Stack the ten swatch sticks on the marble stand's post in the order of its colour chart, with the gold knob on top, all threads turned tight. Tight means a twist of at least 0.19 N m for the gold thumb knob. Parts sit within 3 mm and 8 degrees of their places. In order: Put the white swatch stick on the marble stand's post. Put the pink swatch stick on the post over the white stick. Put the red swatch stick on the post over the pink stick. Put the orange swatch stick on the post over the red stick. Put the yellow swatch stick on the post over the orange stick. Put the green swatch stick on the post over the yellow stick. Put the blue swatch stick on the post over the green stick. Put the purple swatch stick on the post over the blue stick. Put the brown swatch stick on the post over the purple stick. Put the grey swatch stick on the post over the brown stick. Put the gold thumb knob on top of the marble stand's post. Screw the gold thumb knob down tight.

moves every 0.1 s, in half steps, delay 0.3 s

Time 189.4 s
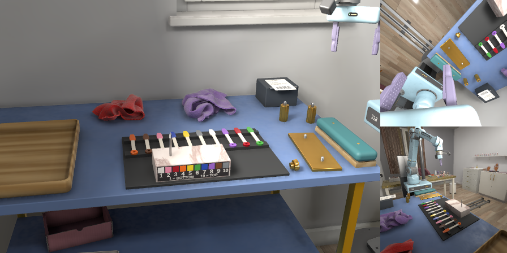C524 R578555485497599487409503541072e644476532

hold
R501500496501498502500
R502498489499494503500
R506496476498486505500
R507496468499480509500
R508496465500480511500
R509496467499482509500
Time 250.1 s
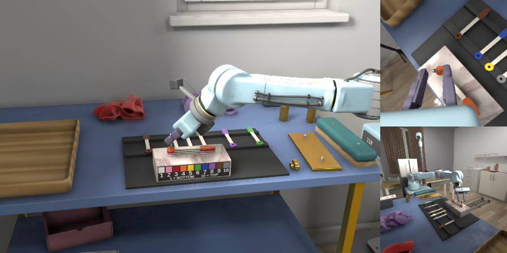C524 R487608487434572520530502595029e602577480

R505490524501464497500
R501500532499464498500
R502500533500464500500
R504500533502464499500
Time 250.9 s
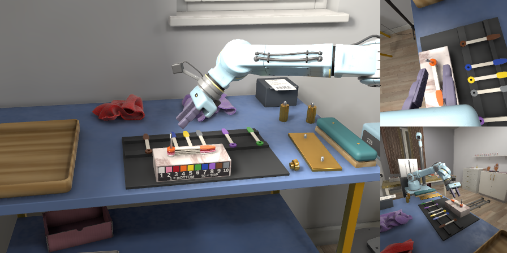C524 R490602496433573484477501597029e603559485

R506512528499464498500
R508518527500464500500
R507526525500464500500e471504538
R509534524500464500500
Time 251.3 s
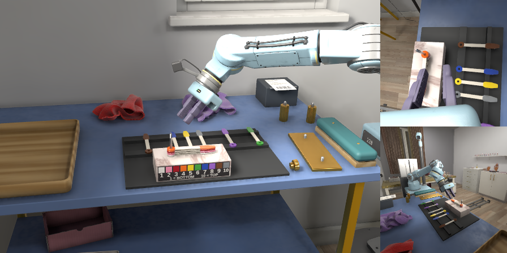C524 R491603502441574467452500588029e598554494

R510540522502464499500
R512538521501464497500
R510540522499464498500
R510540522500466500500
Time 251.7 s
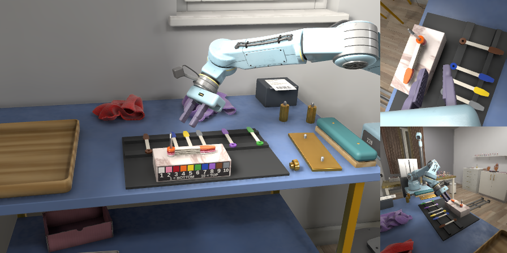C524 R493610507451574453430499572029e592555502

R509536520500468500500
R509528514501476497500
R506520511501484497500
R503510503500490500500
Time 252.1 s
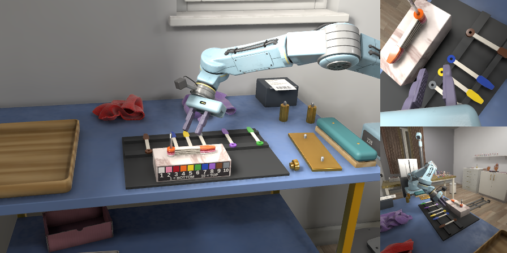C524 R495618512465574442414500551029e585559512

hold
R500500500
hold
R500502500
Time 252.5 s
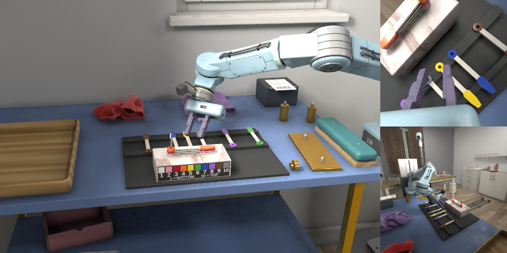C524 R496621513470574440410500544029e583561515

R495514493
R493526486
R493532486
R495528491
R501520496
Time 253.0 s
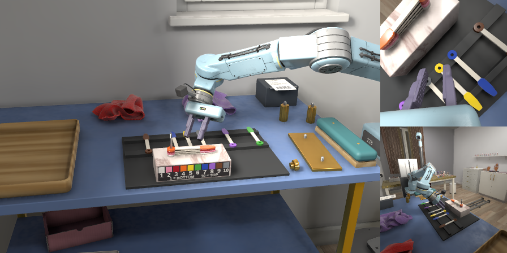C524 R495624512471574440410500544029e583563514

R505510496
hold
hold
R500500500500500500485
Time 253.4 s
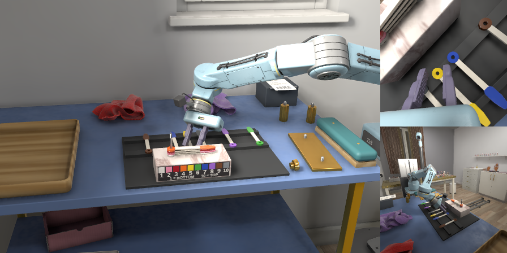C524 R495628510470574440410500544029e582566513

hold
hold
hold
hold
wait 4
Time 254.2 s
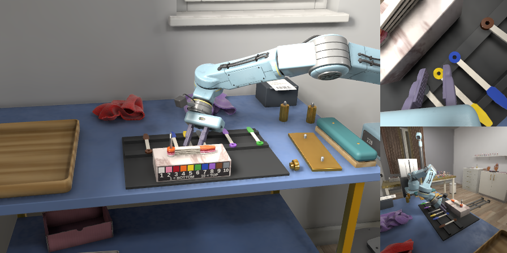C524 R495628510470574440410500544021e583566513

R500500500500500500493
R500500500500500500504
hold
hold
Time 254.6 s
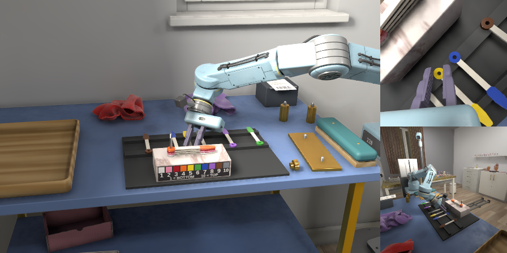C524 R495628510470574440410500544019e583566513

hold
hold
R500482500500502500500
R499462496500506500500
R497448491500516500500
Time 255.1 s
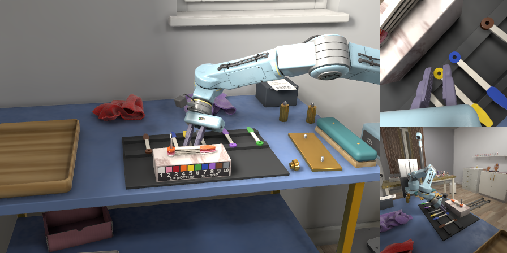C524 R495628510470574440410500544019e583566513

R494446483500528500500e529470462
R494440479500534500500e534470453
R494440479502536499500
R493442481500536500500
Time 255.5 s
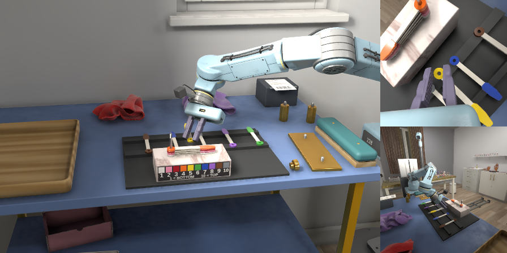C524 R494618508463574444416500555019e586560509

R492450479501536502500
R492460479501538502500
R494470479500538500500
R494480479500536500500
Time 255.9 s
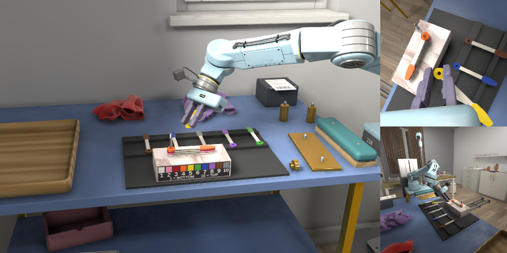C524 R493606504450574456434500575019e594554500

R494488479500536500500
R495496481500536500500
R495500481502536499500
R497500480502536499500
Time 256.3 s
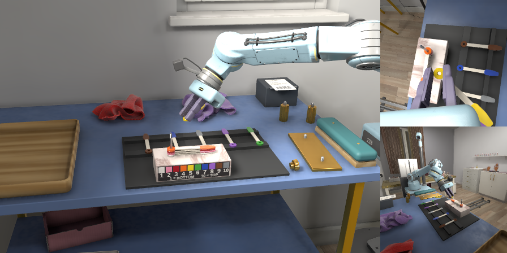C524 R491601499440574471457500590019e600554491

R496502478500536500500
R497500480501538502500
R497500480501538502500
R497500480500536500500
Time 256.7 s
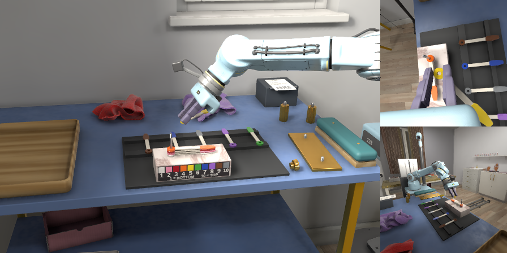C524 R491601495435575489483500599019e604559484

R498500482500536500500
R498500482500538500500
R497500480500536500500
R498500482500536500500
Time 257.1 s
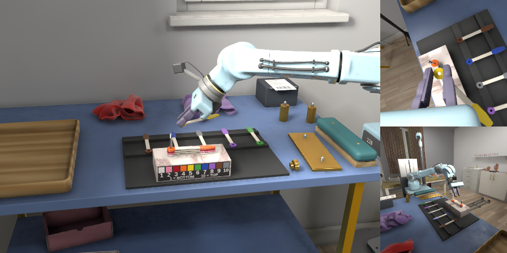C524 R490601491434575505507500600019e605564481

R498502484500534500500
R499500485498526501500
R499502492498518501500
hold
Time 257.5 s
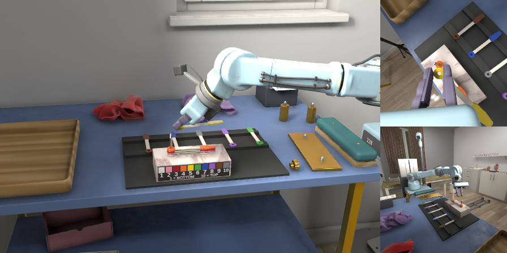C524 R490601486438574525536499593019e602572481

hold
R500500500500500500500
hold
R498498501501500502500
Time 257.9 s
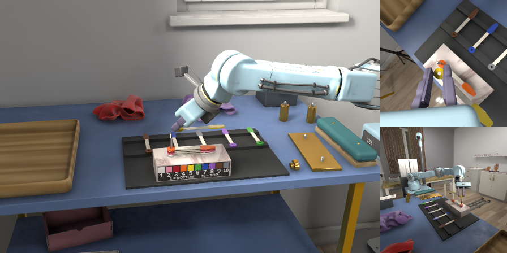C524 R489601485440574529544500590019e600574483

R484496508501504508500
R473496512501506515500
R476502511
R489504504500500506500
R496508501
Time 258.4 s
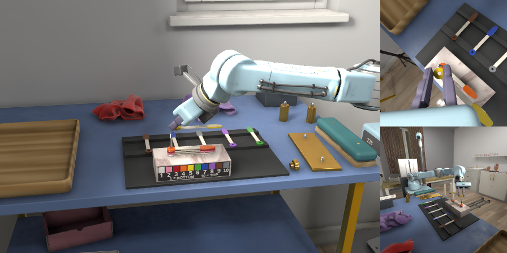C524 R487601486438572531546502589019e599574483

R500510500
R502512499
R504518499
R502528499
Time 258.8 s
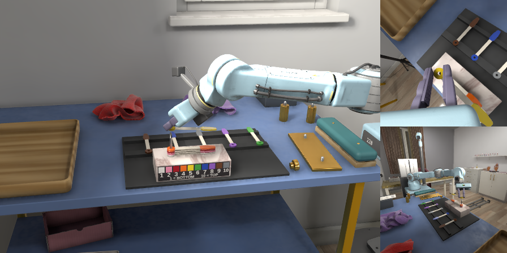C524 R485602487435569531546503589019e598577484

R500536500
R501546502499500496500
R501540502498500494500
R501526504
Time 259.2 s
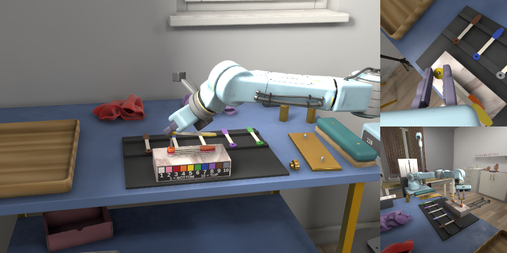C524 R485607487434569531546504589019e599580483

R501514504
R501504504
R501502504499502498500
hold
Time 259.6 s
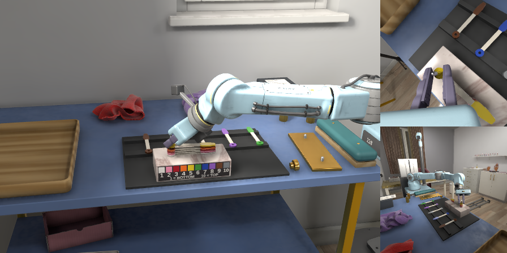C524 R485613487436570530546504589019e598583483

hold
R501500504501502497500
R501498504501506496500
R501500504501504497500
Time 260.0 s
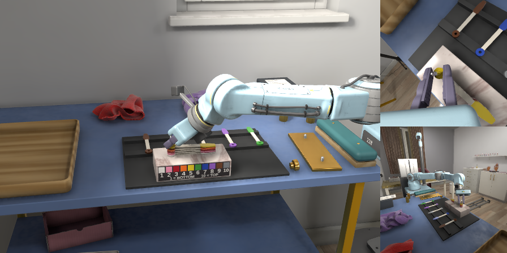C524 R485614487436571530546504588019e598583483

R501500504501502502510
hold
hold
R500498500
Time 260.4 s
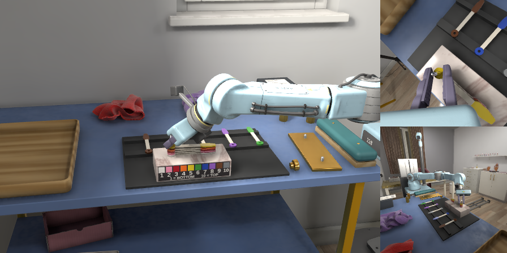C524 R485614487437571532548504587019e597583484

hold
R501498504
R502496506
R503486501500496500500
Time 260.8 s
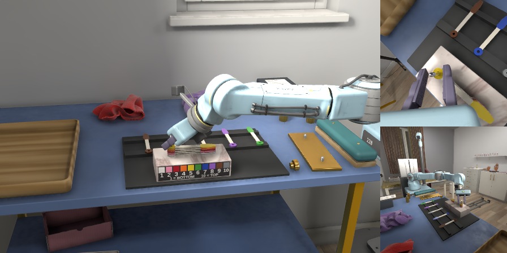C524 R485614488437571532549504587029e597583484

R505474496500490500500
R510464492500482500500
R512460491502472499500e526470478
R516462492501466497500
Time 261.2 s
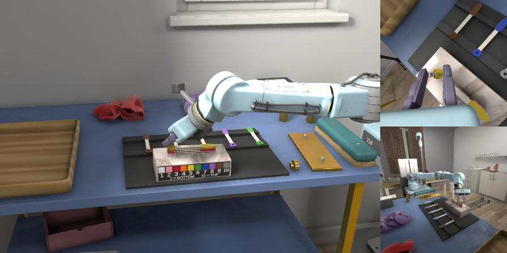C524 R486611488436571530546504589029e599581482

R523468498501464497500
R532484512502464499500
R539500524502466499500
R544512533503466497500e533460486
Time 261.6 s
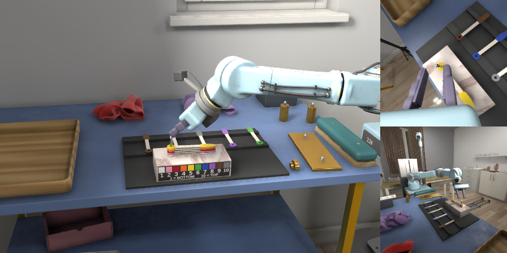C524 R489603486432572515524503597029e605572478

R547512536503464497500e527462492
R550514537501464497500
R550512537501464497500
R552514536504462499500
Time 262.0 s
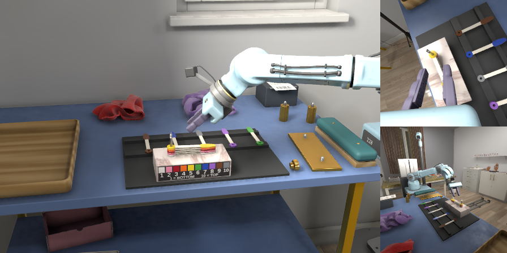C524 R499604493431572498498501600029e613563474

R551514535504462499500
R550514537503464497500
R550514537503464497500
R549516535503464497500e486476526
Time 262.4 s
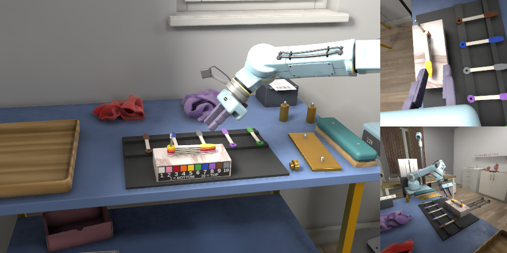C524 R510607501435573481471500596029e615553477

R548518533501462497500e482480528
R545520530501462497500
R545518530503464497500
R544520527503464497500
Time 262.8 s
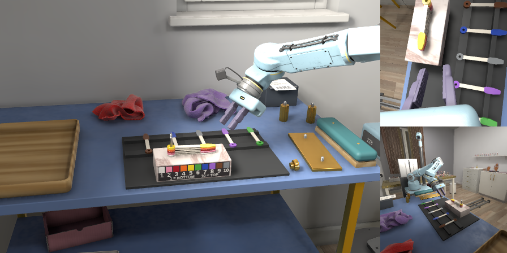C524 R521611508443575465446499584029e613547482

R543520525501464497500
R544524527501464496500
R544522527502464495500
R544522527503464497500e477504523
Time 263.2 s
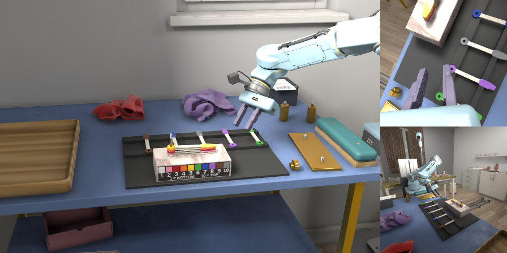C524 R531615514456576452426499567029e609544489

R541520523501468497500e478508521
R533516520501474497500
R524510514501480497500
R514506508
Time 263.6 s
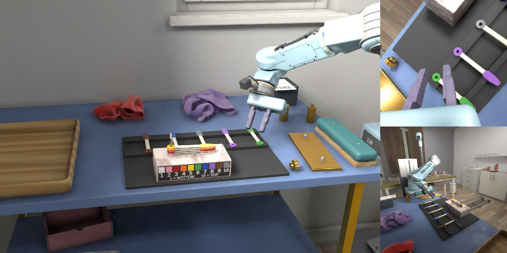C524 R540619520471577443411500545029e604544494

R505504502500496500500
hold
hold
R495514491500502500500
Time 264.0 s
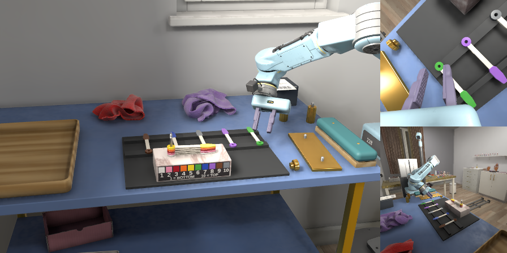C524 R543621522477578441407500536029e602544496

R492528484
R492534484
R497530491500502500500
R502522495
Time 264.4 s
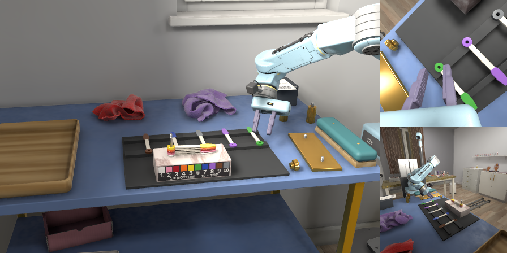C524 R543624520477578441407500537029e601546495

R505510496
hold
hold
R500500500500500500485
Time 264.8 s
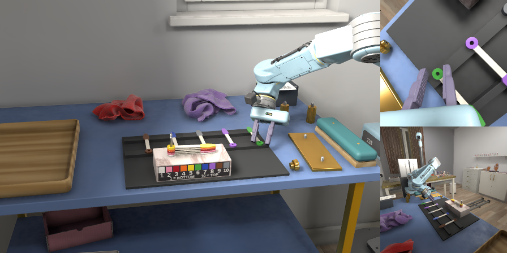C524 R543629518476578442407500538029e601549494

hold
hold
hold
hold
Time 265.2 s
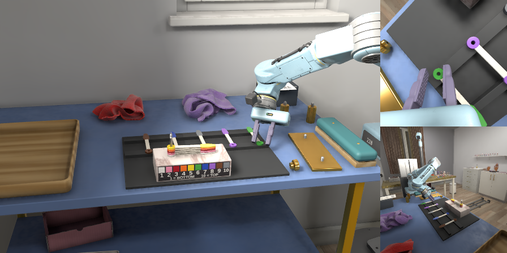C524 R543629518476578442407500538019e601549494

R500500500500500500493
R500500500500500500504
hold
hold
